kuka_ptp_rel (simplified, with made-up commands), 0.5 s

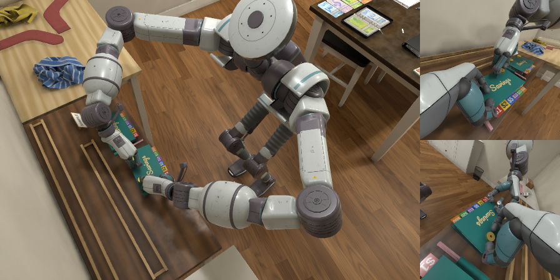R joints 134 46 -104 99 124 -57 -56, 715 -101 28, -1 -1 -100, -11 99 -1, 19, tips 24 31 133, 25 85 135, 9 54 92. L joints 143 50 -124 113 127 -18 11, 666 30 23, -35 -53 -77, -83 55 0, 6, tips 26 -39 132, 26 -78 134, 9 -54 91. Torso joints 276. Camera 874 633 1218, -34 -43 -83, -80 60 1

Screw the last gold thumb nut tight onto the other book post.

R: PTP_REL {A1 -2.66, A2 -13.36, A3 2.50, A4 -13.68, A5 3.02, A6 -34.86, A7 -49.32}
R: GRIP(18.6)
L: PTP_REL {A1 -0.25, A2 -0.05, A3 -0.01, A4 -0.07, A5 -0.03, A6 0.10, A7 -0.09}
L: GRIP(7.5)
SET_torso({t1 1.9})
